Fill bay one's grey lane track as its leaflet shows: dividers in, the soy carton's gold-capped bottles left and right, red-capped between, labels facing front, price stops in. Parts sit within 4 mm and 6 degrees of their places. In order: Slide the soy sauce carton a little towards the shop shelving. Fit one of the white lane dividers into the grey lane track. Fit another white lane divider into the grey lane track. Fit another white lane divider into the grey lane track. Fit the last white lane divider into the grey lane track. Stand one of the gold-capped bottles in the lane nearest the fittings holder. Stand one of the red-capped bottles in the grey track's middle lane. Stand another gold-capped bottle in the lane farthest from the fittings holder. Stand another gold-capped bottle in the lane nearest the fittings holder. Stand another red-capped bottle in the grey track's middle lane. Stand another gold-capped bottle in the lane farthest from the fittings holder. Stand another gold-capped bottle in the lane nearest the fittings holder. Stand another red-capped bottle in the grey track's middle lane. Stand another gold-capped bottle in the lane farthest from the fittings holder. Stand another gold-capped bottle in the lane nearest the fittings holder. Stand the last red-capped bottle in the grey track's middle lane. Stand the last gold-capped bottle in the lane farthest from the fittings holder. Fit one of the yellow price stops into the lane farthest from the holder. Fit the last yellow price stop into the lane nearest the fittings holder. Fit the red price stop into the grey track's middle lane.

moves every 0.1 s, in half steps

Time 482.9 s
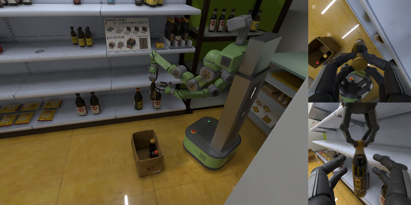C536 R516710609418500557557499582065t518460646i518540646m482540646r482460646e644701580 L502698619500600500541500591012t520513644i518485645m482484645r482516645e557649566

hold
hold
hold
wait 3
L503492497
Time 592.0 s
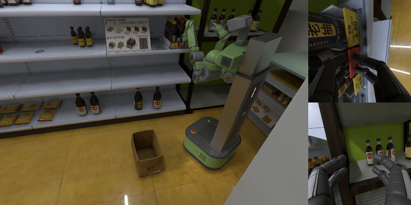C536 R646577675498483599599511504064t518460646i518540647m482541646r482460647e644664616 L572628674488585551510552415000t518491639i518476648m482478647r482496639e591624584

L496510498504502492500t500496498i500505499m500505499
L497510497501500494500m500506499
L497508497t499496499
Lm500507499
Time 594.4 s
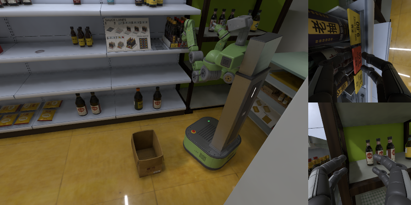C536 R646577675499483599599512503064t518460646i518540647m482541646r482460647e644664616 L571625674492585552512553416021t519511647i518474646m482474647r482511646e589623584

L507456468
L510464450
L510476453
L507484468
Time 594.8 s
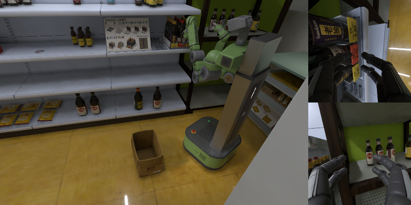C536 R646577675498483599599511504064t518460646i518540647m482541646r482460647e644664616 L573618665492585553512553416021t519511647i518474646m482474647r482511646e590620580

L503492485
hold
hold
hold
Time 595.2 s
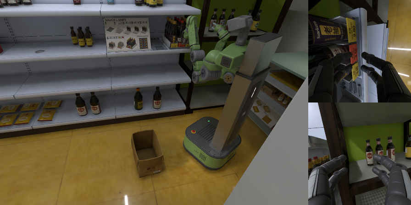C536 R646577675498483599599511503064t518460646i518540647m482541646r482460647e644664616 L573618665492585552512553416021t519511647i518474646m482474647r482511646e590619579

hold
hold
L503504487507500502500t500508500i500507500m500508500r500508500
L505508475514500504500t500513500i500502500m500502500r500514500
L511512457524500506500t500517500i500495500m500495500r500518500
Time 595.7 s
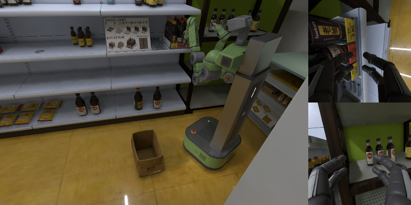C536 R646577675498483599599511504064t518460646i518540647m482541646r482460647e644664616 L574619662490582556511557419024t519518647i518478647m482478647r482517646e591624576

L514514444532500507500t500518500i500487500m500487500r500519500
L515518436535500508500t500518500i500483500m500483500r500519500
L515520433535500508500t500514500i500485500m500486500r500515500
L516522435535500508500
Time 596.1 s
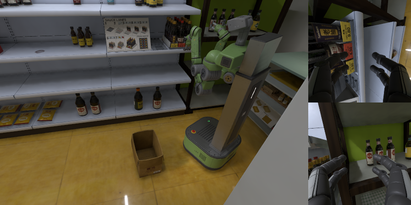C536 R646577675498483599599511504064t518460646i518540647m482541646r482460647e644664616 L576621652487567573508574433058t519538647i518464647m482464647r482536646e594647564

L514522439533500509500
L510516453526500507500m500498500
L507512468517500504500
L504506483
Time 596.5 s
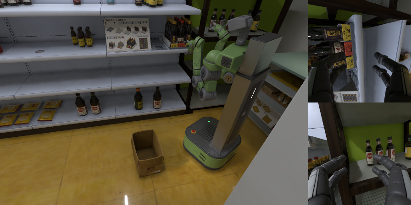C536 R646577675498483599599511504064t518460646i518540647m482541646r482460647e644664616 L579625641483547586503588452070t519543647i518457647m482458647r482543646e596664554

hold
hold
hold
hold
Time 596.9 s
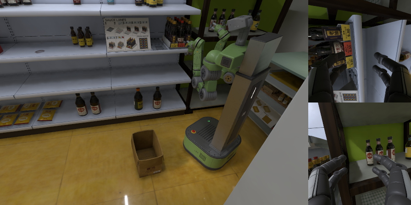C536 R646577675498483599599511504064t518460646i518540647m482541646r482460647e644664616 L579625640483547586503588452070t519543647i518457647m482457647r482543646e597665553

hold
hold
hold
hold
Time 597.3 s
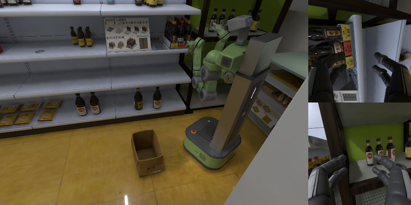C536 R646577675498483599599511504064t518460646i518540647m482541646r482460647e644664616 L579625640483548586503588452070t519543647i518457647m482457647r482543646e597665553

hold
hold
hold
hold
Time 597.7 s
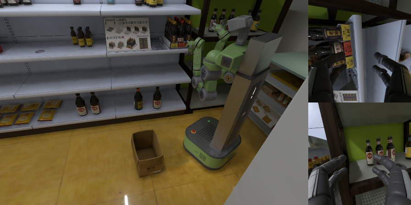C536 R646577675498483599599511504064t518460646i518540647m482541646r482460647e644664616 L579625640483548586503588452070t519543647i518457647m482457647r482543646e597665553

done
